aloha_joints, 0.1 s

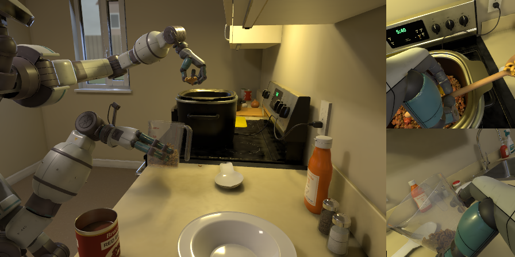R joints 39 4 -48 134 -51 -92 100, 605 36 111, 80 32 -50, 48 -84 23, 101, tips 20 -1 153, 30 123 155, 6 119 154. L joints 129 82 -81 108 92 -79 42, 644 453 286, -11 -29 -95, -98 -15 16, 0, tips 25 -44 133, 28 -68 135, 9 -55 79. Torso joints 446. Camera 820 -718 393, -14 96 -26, 99 15 0
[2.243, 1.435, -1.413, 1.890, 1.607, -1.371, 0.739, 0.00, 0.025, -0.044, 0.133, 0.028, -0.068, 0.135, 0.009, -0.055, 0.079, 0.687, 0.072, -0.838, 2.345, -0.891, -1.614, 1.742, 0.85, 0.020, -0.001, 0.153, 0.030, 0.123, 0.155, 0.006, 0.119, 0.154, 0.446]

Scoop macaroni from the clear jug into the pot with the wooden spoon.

[2.243, 1.478, -1.412, 1.839, 1.616, -1.379, 0.667, 0.00, 0.028, -0.060, 0.126, 0.031, -0.049, 0.121, 0.009, -0.055, 0.079, 0.627, 0.031, -0.865, 2.317, -0.921, -1.574, 1.893, 0.72, 0.023, 0.029, 0.153, 0.030, 0.108, 0.158, 0.006, 0.108, 0.155, 0.446]
